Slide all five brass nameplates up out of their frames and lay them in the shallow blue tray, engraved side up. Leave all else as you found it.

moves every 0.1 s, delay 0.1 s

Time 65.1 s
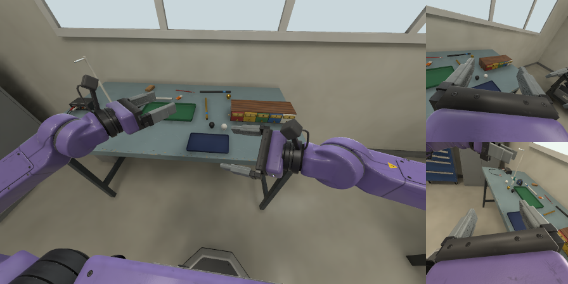C548 R511568309414529542530462587094e630549242 L466553341568507573573495432094e369580250

hold
B502500506
B506500520
B511500540
L498501502 B515501556
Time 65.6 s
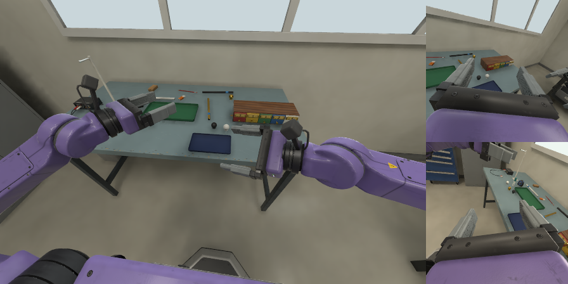C548 R511568309414529542530462587094e630549243 L466553341568507573573495432094e369580250

R498501502 B518501564
R498500501 B518501563
L499500499 B515501553
B510500537
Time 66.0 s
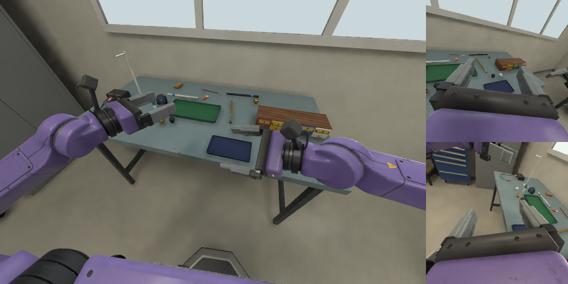C548 R511568309414529542530462588094e630549242 L466554341568507573573495432094e369580249

L501499498
R502499498 L502499498
hold
hold
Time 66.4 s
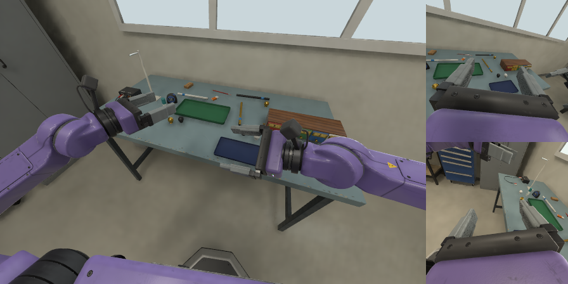C548 R511568309414529542530462587094e630549242 L466553341568507573573495432094e369580250

hold
hold
hold
R500500499
